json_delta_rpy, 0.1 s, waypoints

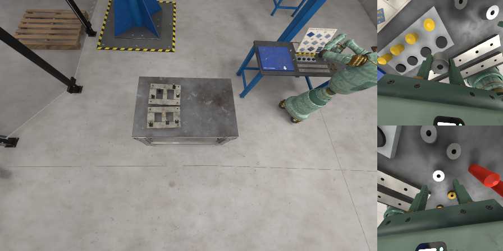R 522 -49 825, 0 0 -100, 71 -71 0, 56. L 520 141 887, 0 0 -100, -71 -71 0, 36. Base. Camera -992 2101 2161, 30 -5 -95, 0 -100 5

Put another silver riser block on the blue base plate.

{"right": {"position": {"x": 0.8, "y": 7.2, "z": -64.0}, "rotation": {"roll": -0.2, "pitch": -0.1, "yaw": 0.5}}, "left": {"position": {"x": 0.4, "y": -0.4, "z": 0.4}, "rotation": {"roll": -0.1, "pitch": -0.1, "yaw": 0.0}, "grip": 0.00}, "base": {"forward": -0.4, "left": 0.5, "turn_left": 0.0}}
